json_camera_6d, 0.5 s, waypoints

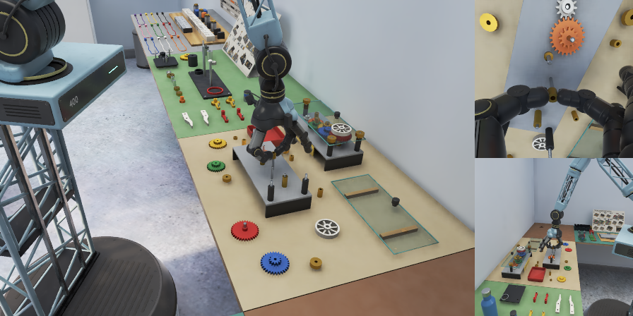R 99 -6 1063, 7 81 59, 82 -39 43, 8, tips 0 -18 157, 30 96 176, 0 13 159, -30 97 176. Base. Camera 666, 0 -84 -54
{"arm": {"position": [0.099, -0.006, 1.063], "rotation": [-0.574, -0.448, 0.685, 0.815, -0.386, 0.431], "gripper": 0.008, "thumb": [0.000, -0.018, 0.157], "index": [0.030, 0.096, 0.176], "middle": [0.000, 0.013, 0.159], "ring": [-0.030, 0.097, 0.176]}, "base": [0.000, 0.000, 0.000]}

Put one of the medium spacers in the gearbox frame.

{"arm": {"position": [0.099, 0.015, 1.078], "rotation": [-0.575, -0.448, 0.685, 0.815, -0.387, 0.431], "gripper": 0.000, "thumb": [0.000, -0.015, 0.156], "index": [0.030, 0.096, 0.176], "middle": [0.000, 0.007, 0.157], "ring": [-0.030, 0.097, 0.176]}, "base": [0.000, 0.000, 0.000]}
